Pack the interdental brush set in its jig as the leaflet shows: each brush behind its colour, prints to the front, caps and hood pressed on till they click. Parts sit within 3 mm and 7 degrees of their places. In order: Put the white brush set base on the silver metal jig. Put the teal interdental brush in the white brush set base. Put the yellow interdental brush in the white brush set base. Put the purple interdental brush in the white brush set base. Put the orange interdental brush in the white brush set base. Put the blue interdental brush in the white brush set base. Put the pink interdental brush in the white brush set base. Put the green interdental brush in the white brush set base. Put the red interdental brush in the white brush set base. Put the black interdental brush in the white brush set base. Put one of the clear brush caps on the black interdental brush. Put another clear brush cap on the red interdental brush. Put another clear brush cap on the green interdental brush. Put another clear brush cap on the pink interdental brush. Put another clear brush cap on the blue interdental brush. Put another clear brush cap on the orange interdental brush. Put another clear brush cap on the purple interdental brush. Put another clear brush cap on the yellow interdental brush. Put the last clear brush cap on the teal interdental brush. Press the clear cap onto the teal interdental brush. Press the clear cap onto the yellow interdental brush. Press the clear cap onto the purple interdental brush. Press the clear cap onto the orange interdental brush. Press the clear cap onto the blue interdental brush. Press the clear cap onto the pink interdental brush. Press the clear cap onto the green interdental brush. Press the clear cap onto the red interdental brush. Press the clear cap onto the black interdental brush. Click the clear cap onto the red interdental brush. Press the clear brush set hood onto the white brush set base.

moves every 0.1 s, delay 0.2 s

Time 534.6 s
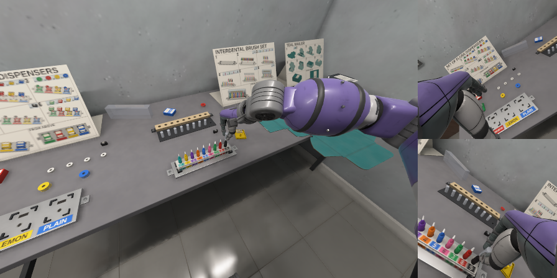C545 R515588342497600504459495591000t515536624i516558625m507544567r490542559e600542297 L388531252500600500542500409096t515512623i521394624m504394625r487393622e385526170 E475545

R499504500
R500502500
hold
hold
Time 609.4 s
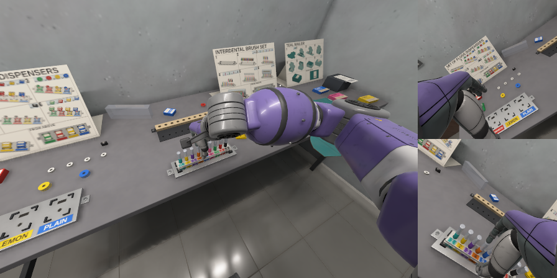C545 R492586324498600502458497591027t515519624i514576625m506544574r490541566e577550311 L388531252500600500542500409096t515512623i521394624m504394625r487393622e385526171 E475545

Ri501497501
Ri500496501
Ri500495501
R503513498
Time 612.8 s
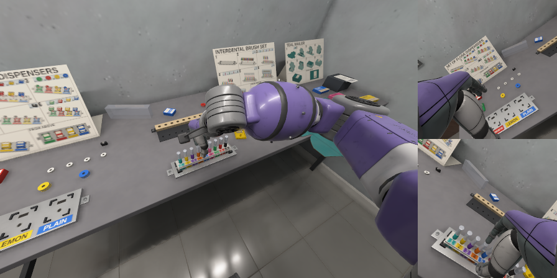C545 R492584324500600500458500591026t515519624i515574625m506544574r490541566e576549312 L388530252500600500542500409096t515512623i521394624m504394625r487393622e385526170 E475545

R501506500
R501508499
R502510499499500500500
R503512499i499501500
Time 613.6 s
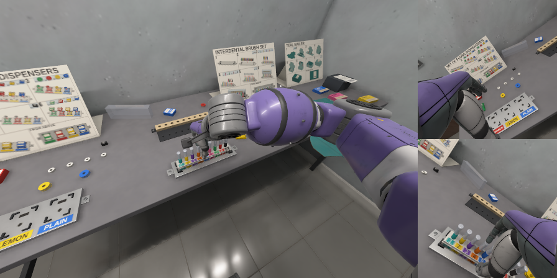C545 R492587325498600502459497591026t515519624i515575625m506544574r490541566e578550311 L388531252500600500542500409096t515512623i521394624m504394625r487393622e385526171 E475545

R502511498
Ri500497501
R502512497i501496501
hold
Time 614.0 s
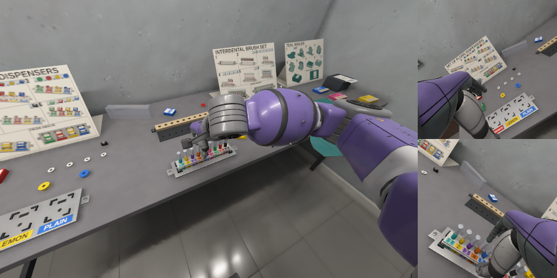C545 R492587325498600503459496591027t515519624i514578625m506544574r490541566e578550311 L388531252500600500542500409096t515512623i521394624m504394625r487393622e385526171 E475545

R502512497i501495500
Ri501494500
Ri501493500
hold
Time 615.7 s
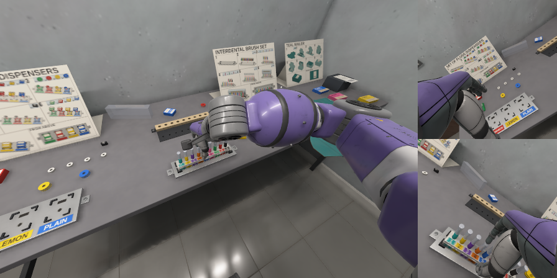C545 R492587325498600503459496591025t515518624i515573625m506544574r490541566e578550311 L388531252500600500542500409096t515512623i521394624m504394625r487393622e385526171 E475545

Ri499501501
R502511499
R501502500
R500493501i500501501
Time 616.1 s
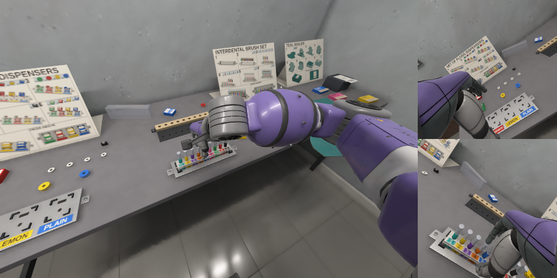C545 R492587325498600503459496591025t515518624i515573625m506544574r490541566e578550311 L388531252500600500542500409096t515512623i521394624m504394625r487393622e385526171 E475545

R499493501
R499495500
Ri500499499
hold
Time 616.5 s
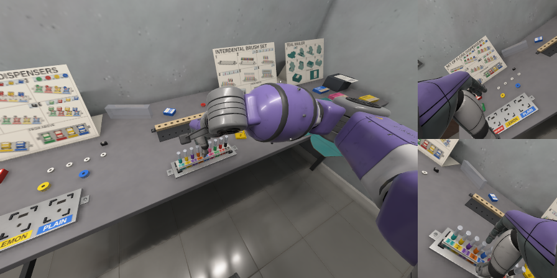C545 R492584325499600501459499591026t515518624i515575626m506544574r490541566e577549311 L388531252500600500542500409096t515512623i521394624m504394625r487393622e385526170 E475545

hold
hold
R500502499
R501504498500499500500
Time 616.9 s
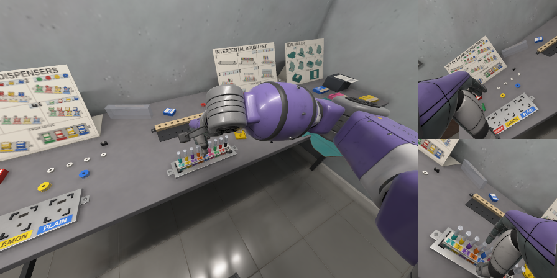C545 R492584325500600500459500591026t515519624i515574625m506544574r490541566e577549311 L388531252500600500542500409096t515512623i521394624m504394625r487393622e385526170 E475545

R501506497
R501506498
hold
hold
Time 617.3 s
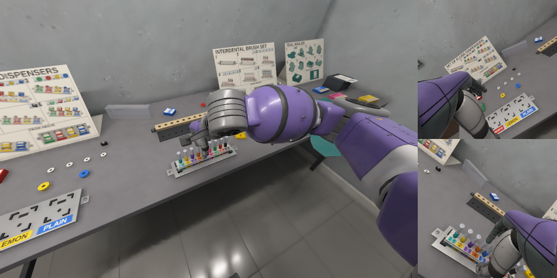C545 R492586324500600500458500591026t515519624i515574625m506544574r490541566e577550311 L388531252500600500542500409096t515512623i521394624m504394625r487393622e385526170 E475545

R500499501
R500498501i500501500
R499498501
R499499500
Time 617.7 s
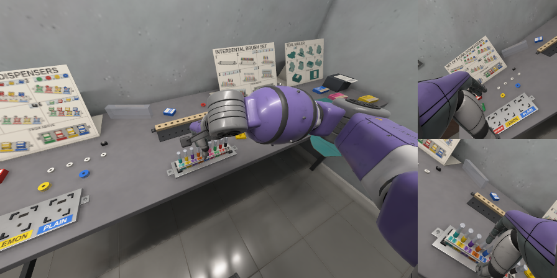C545 R492586324500600500458500591026t515519624i515574625m506544574r490541566e577550311 L388531252500600500542500409096t515512623i521394624m504394625r487393622e385526170 E475545

R500501500
R500504499
R501507499
R501508499
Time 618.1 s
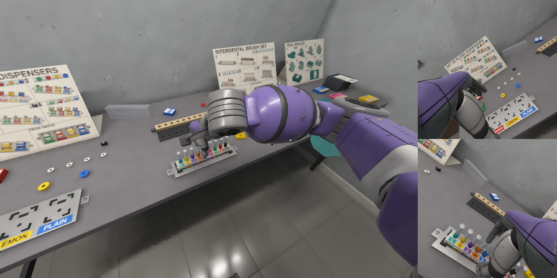C545 R492586324500600500458500591026t515519624i515575625m506544574r490541566e577550311 L388531252500600500542500409096t515512623i521394624m504394625r487393622e385526170 E475545

R502511499e503502498
R503514499i500501501e502501498
R503514499
hold
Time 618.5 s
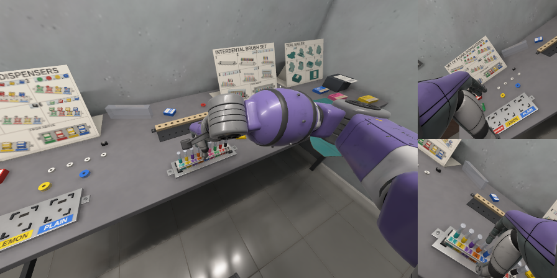C545 R492587324498600502458497591025t515519624i515574624m506544574r490541566e578550311 L388531252500600500542500409096t515512623i521394624m504394625r487393622e385526171 E475545

Ri499502502
hold
Ri499503502
hold
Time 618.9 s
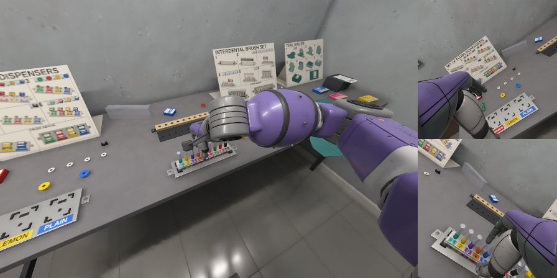C545 R492587324497600503458496591025t515519624i515573625m506544574r490541566e578550311 L388531252500600500542500409096t515512623i521394624m504394625r487393622e385526171 E475545

R503516500
hold
hold
hold
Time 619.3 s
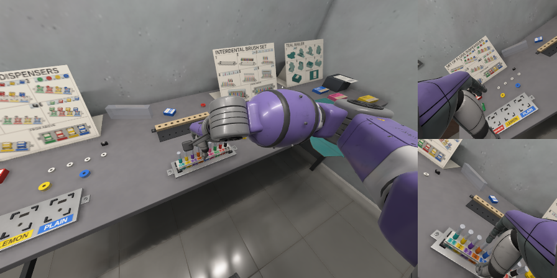C545 R492587325497600504458495591027t515518624i515576626m506544574r490541566e578550311 L388531252500600500542500409096t515512623i521394624m504394625r487393622e385526171 E475545

R504516499i500499500
R504517498
hold
hold
hold
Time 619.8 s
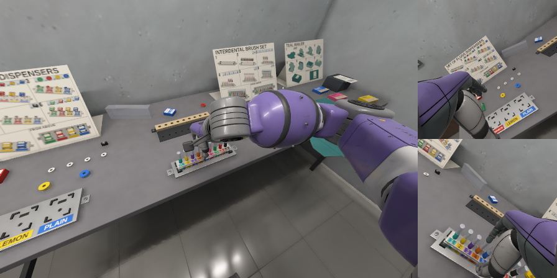C545 R492587324497600504458495591026t515519624i515576625m506544574r490541566e579550311 L388531252500600500542500409096t515512623i521394624m504394625r487393622e385526171 E475545

R503514499i500499501
R501504500
R499494501
R499493501
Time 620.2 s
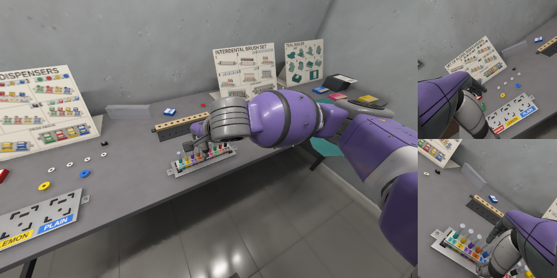C545 R492587324497600504458496591026t515519624i515575625m506544574r490541566e579550311 L388531252500600500542500409096t515512623i521394624m504394625r487393622e385526171 E475545

hold
R500499499i500500499
hold
R499500502t500502500i500494499
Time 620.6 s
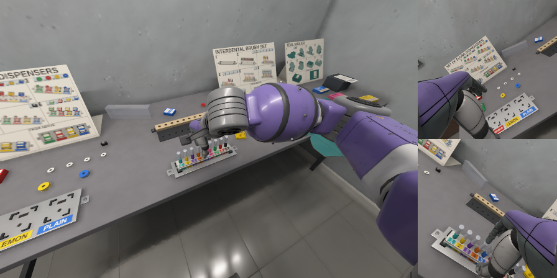C545 R492585324500600500458500591026t515519624i515575626m506544574r490541566e577549311 L388531252500600500542500409096t515512623i521394624m504394625r487393622e385526170 E475545

R496499509t500504500i500495500
R493500515
R493507516t500504500i500496500
R495514513t500503500i500497500
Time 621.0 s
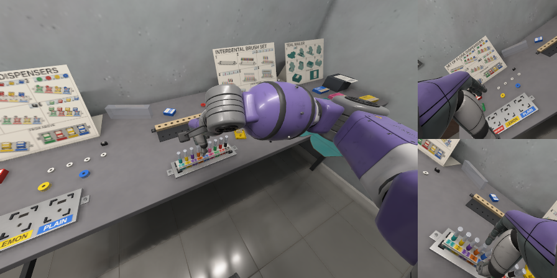C545 R491584326500600500458500591021t515521624i515570625m506544574r490541566e576549312 L388531252500600500542500409096t515512623i521394624m504394625r487393622e385526170 E475545

R497516508t500503500
R499514502500501500500i500497500
R500508500t501510498i501489497m500500498r500500498
Rt500501500i500499500m500500501r500499500
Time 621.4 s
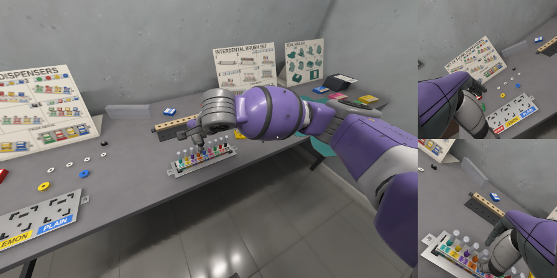C545 R489590331500600500458500591016t515524624i515568625m506544574r490541566e575551312 L388531252500600500542500409096t515512623i521394624m504394625r487393622e385526170 E475545

Ri500503501m500500501
Rm500500501r500500501
R500501500t500500501i500499500
Rt500504501i500494500
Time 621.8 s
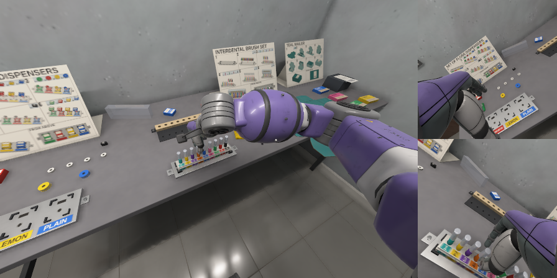C545 R489591331500600500459500591013t515527624i516566625m506544575r490540566e575552311 L388531252500600500542500409096t515512623i521394624m504394625r487393622e385526170 E475545

R501501500500499500500t500505500
Rt500506500i500495500
Rt500506500i500494500
R499499500t500505500i500494500
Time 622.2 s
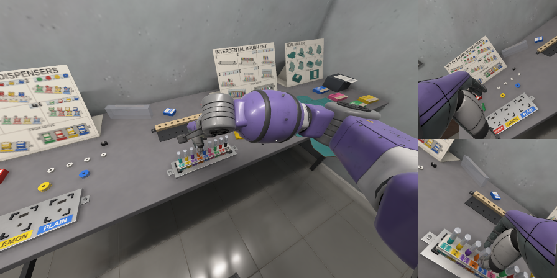C545 R489591331500600500458500591008t515530625i516561626m506543574r490540566e575552311 L388531252500600500542500409096t515512623i521394624m504394625r487393622e385526170 E475545

R499498500t500505500i501494500
R500496500t500504499i501496499
R500495500t501508497i502492497m500500498r500500498
Rt501510496i501491496m500500497r500500497
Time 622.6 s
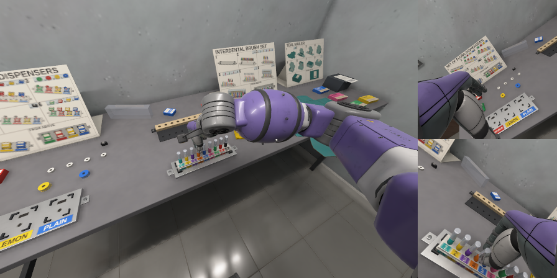C545 R489591331500600500458500591002t515534625i516557627m506543574r490540566e575552311 L388531252500600500542500409096t515512623i521394624m504394625r487393622e385526170 E475545

Rt501511497i501490497m500500497
Ri501490497m500500497r500500497
Rt500507498i501492498m500500497r500500497
Rt500505499i501494498m500500497
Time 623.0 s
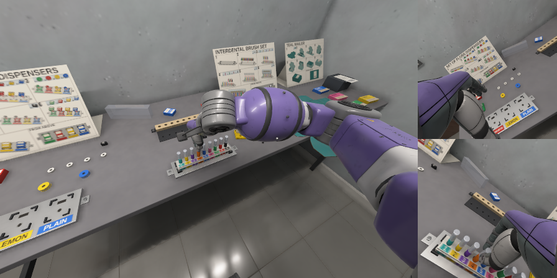C545 R489590331500600500458500591000t515535624i516557626m506544571r490540563e575551311 L388531252500600500542500409096t515512623i521394624m504394625r487393622e385526170 E475545

Rm500500497r500501498
R500502500
R500504500t501507498
R501504500
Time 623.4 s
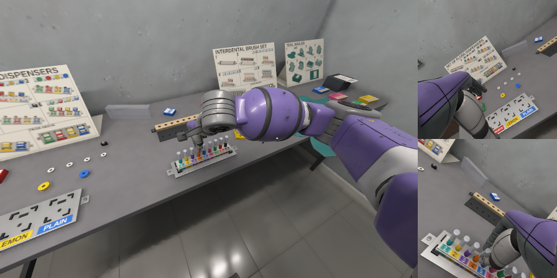C545 R489590331500600500458500591001t515534625i516556626m506544568r490541560e575551311 L388531252500600500542500409096t515512623i521394624m504394625r487393622e385526170 E475545

R500503500
R500502500
hold
hold
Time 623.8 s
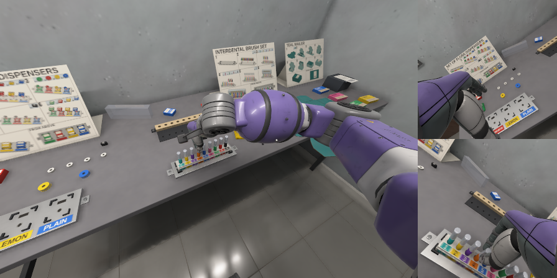C545 R489591331500600500458500591000t515535625i516557626m506544567r490541560e575552311 L388531252500600500542500409096t515512623i521394624m504394625r487393622e385526170 E475545

Rt501505499i501496499m500500501r500500501
R500499500t500502500i500499500m500500501r500500501e500496501
R500498500t500499500i500501500m500500499r500500499
R500497500t500499500m500500499r500500499
R500493500t500498500i500501500
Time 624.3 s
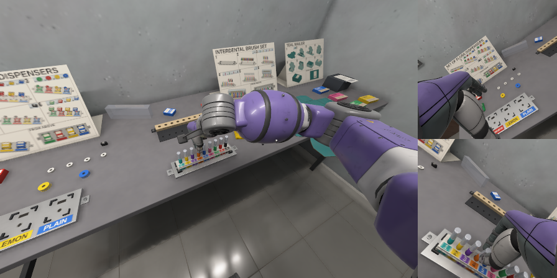C545 R489591331500600500458500591001t515534625i516557626m506544568r490541560e575552311 L388531252500600500542500409096t515512623i521394624m504394625r487393622e385526170 E475545

R501488500t500498500i499502500
R503485498t500495499i499507499m500500501r500500501
R507485496t500490499i499511499m500499503r500499504
R512491494t500486500i499515500m500500505r500499505
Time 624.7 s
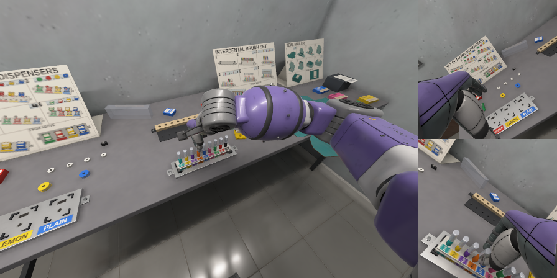C545 R489588331500600500458500591004t514532625i516559626m506544567r490541559e575550312 L388531252500600500542500409096t515512623i521394624m504394625r487393622e385526170 E475545

R517498492t501490500i500511500m500500505r500499505
R517502492m500500502
R513501494m500500502
R507501497m500500502
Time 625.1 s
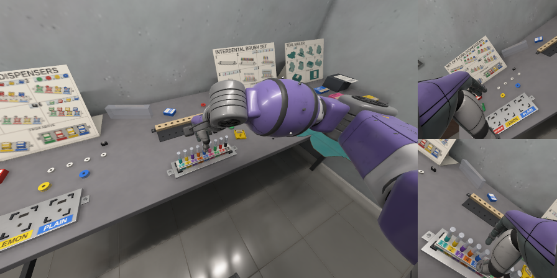C545 R494584328500600500458500591024t515520625i515573626m506544572r490540564e580548310 L388531252500600500542500409096t515512623i521394624m504394625r487393622e385526170 E475545

hold
R500500500
hold
hold
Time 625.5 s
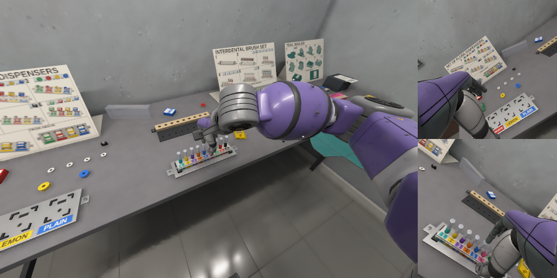C545 R498585326500600500458500591026t515518624i515575625m506543574r490540566e583547308 L388531252500600500542500409096t515512623i521394624m504394625r487393622e385526170 E475545

R499501500
R498503500501501500500
R499504500
R500505499
R502509499
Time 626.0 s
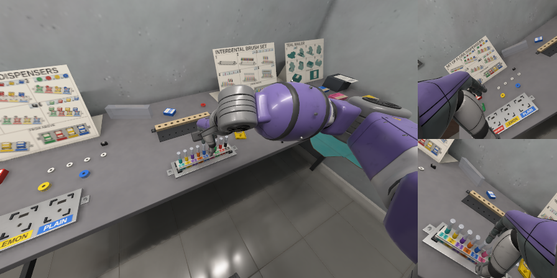C545 R497585326500600500459500591026t515518624i515575625m506543574r490540566e583548308 L388531252500600500542500409096t515512623i521394624m504394625r487393622e385526170 E475545

R503513499
R503514498
R503515498
R504515499
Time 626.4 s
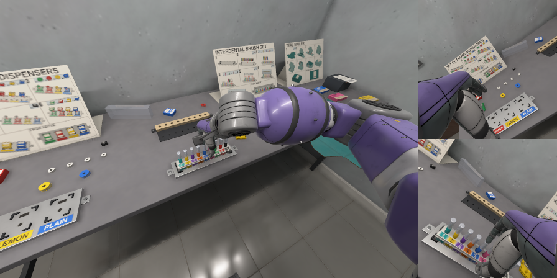C545 R497587327498600503459497591026t515518624i515575625m506543574r490540566e583549308 L388531252500600500542500409096t515512623i521394624m504394625r487393622e385526171 E475545

R504515498
R504515498i499499501
R504513498
R501503499i499499502
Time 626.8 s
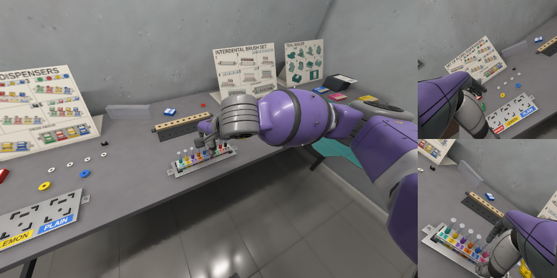C545 R497587327497600504459495591027t515518624i515576624m506543574r490540566e584549308 L388531252500600500542500409096t515512623i521394624m504394625r487393622e385526171 E475545

R500493502t500501500e495493505
R508492507i500498501e505489500
R516495509
R514498506i501500499
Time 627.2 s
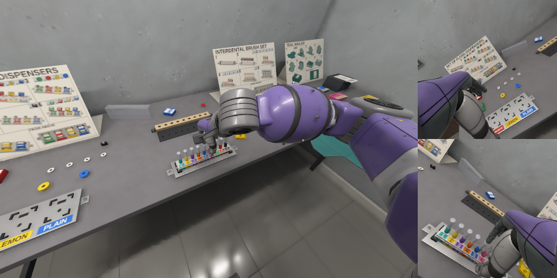C545 R498585327499600502459498591026t515519624i514575626m506543574r490540566e584548308 L388531252500600500542500409096t515512623i521394624m504394625r487393622e385526170 E475545

hold
Ri500500499
hold
hold
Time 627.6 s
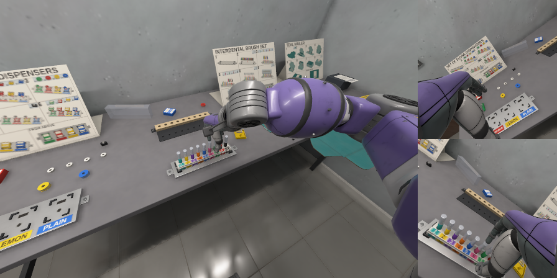C545 R502584329500600501459499591025t515519624i515575626m506543574r490540566e588545306 L388530252500600500542500409096t515512623i521394624m504394625r487393622e385526170 E475545

R501502500
R501505501499499500500
R501506500
R501506500
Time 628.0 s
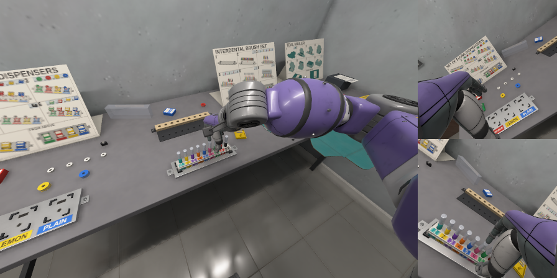C545 R502584329500600500459500591025t515519624i515574625m506543574r490540566e588545306 L388530252500600500542500409096t515512623i521394624m504394625r487393622e385526171 E475545

R501509499
R502513498
R503515498
R504516499i500502501
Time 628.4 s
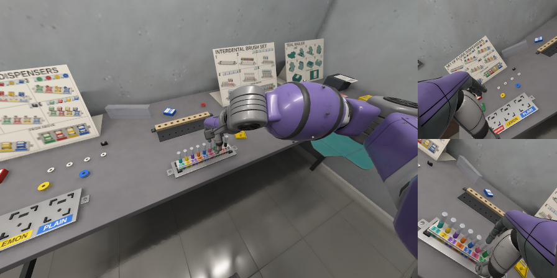C545 R502586329499600501458499591025t515519624i515574625m506543574r490540566e589546305 L388530252500600500542500409096t515512623i521394624m504394625r487393622e385526171 E475545

R505516499
R505516498
R505516498496501497500i499503502
R504514499i499503502
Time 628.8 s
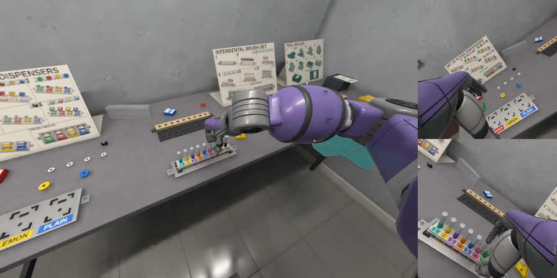C545 R503587329497600503458496591025t515519624i516573624m506543574r490540566e590546304 L388531252500600500542500409096t515512623i521394624m504394625r487393622e385526171 E475545

R502504500
R501494502i499502501
R508493507i499501501
R516495509i499499500
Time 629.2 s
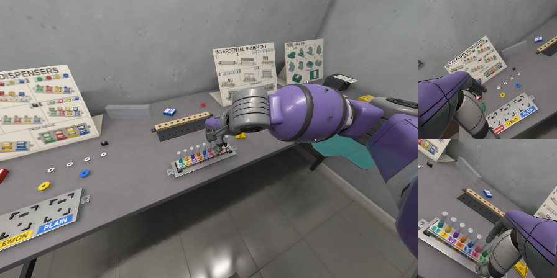C545 R503586329499600502458498591026t515519624i515576626m506543574r490540566e590546304 L388531252500600500542500409096t515512623i521394624m504394625r487393622e385526171 E475545

R514499506i500498499
hold
hold
hold
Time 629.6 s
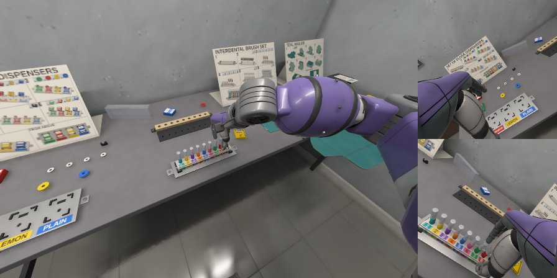C545 R508584331500600500459500591025t515519624i515575626m506543574r490540566e593544302 L388530252500600500542500409096t515512623i521394624m504394625r487393622e385526171 E475545

R500503499
R501507499
R502512499
R502513499
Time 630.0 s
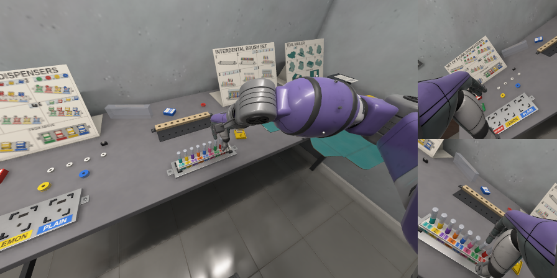C545 R508585331500600500459500591025t515519624i515575625m506543574r490540566e593544302 L388530252500600500542500409096t515512623i521394624m504394625r487393622e385526171 E475545

R503514498
R504515499
R504516499
hold
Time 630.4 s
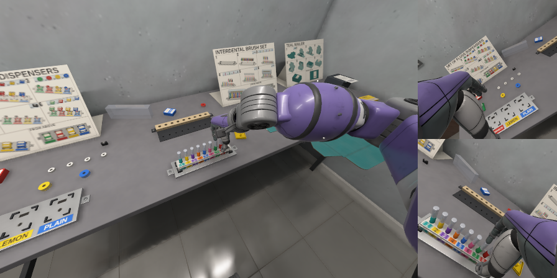C545 R508586332498600503458497591025t515519624i515573624m506543574r490540566e595545301 L388531252500600500542500409096t515512623i521394624m504394625r487393622e385526171 E475545

R505516498i500503502
R504513499
R501503500i499505502
R500493502e496495505
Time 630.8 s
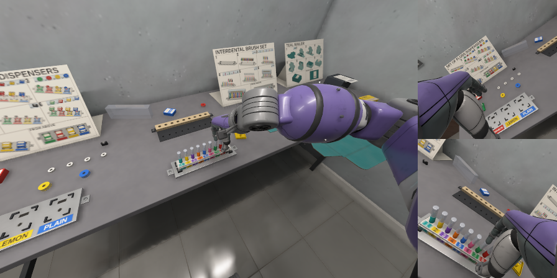C545 R508587331498600503458496591024t515519624i516573624m506543574r490540566e595545301 L388531252500600500542500409096t515512623i521394624m504394625r487393622e385526171 E475545

R508492506e503491499
R516495509i500499500e513490491
R513499506
R505500502i500498499
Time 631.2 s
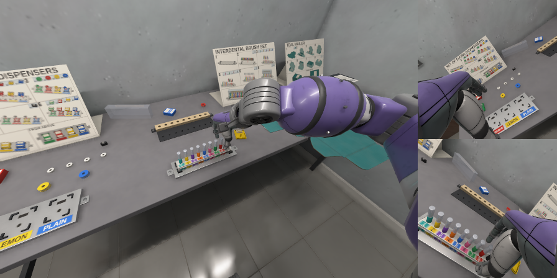C545 R511584332500600500459500591026t515519624i515577626m506543574r490540566e595542300 L388531252500600500542500409096t515512623i521394624m504394625r487393622e386526170 E475545

hold
hold
hold
hold
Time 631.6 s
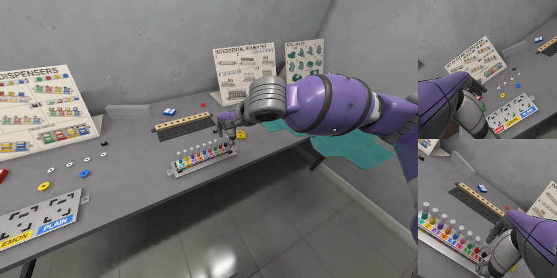C545 R513584333500600500459500591025t515519624i515575625m506543574r490540566e598541298 L388531252500600500542500409096t515512623i521394624m504394625r487393622e386526170 E475545

R501502501
R501503501
R501505500
R501506500501500500500
R502509499
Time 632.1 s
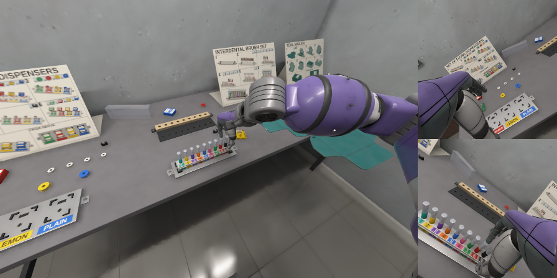C545 R513585334500600500459500591025t515519624i515575625m506543574r490540566e598541298 L388531252500600500542500409096t515512623i521394624m504394625r487393622e385526170 E475545

R503513498
R503514498
R504515498
Ri500499501
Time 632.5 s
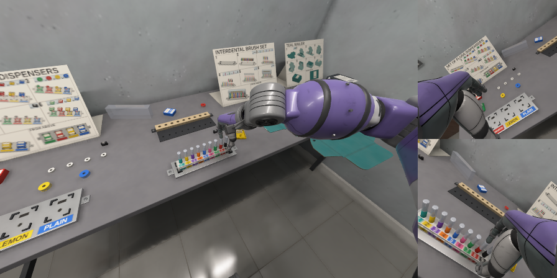C545 R513587334499600502458497591025t515519624i515575625m506543574r490540566e599542298 L388531252500600500542500409096t515512623i521394624m504394625r487393622e385526171 E475545

R504516498
hold
R504514498i501498502
R502504499i501497501
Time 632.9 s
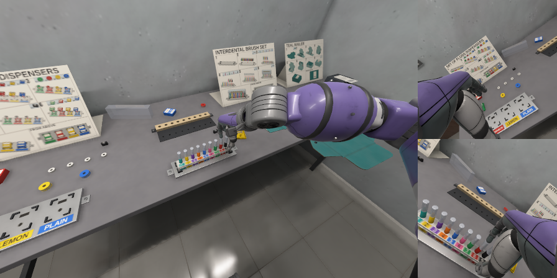C545 R513587334498600504458495591026t515519624i515576625m506543574r490540566e600542297 L388531252500600500542500409096t515512623i521394624m504394625r487393622e386526171 E475545

R501494501i500495501
R508493506
R516495509
R514498506i500501499
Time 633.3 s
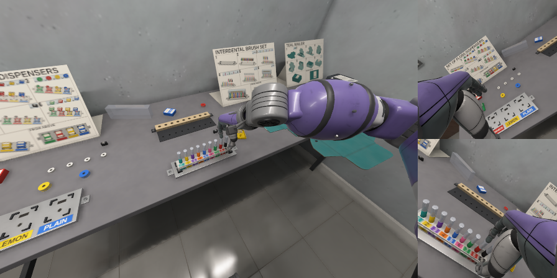C545 R514586334499600502458498591025t515519624i516575626m506543574r490540566e599541297 L388531252500600500542500409096t515512623i521394624m504394625r487393622e385526170 E475545

hold
hold
hold
R500504500
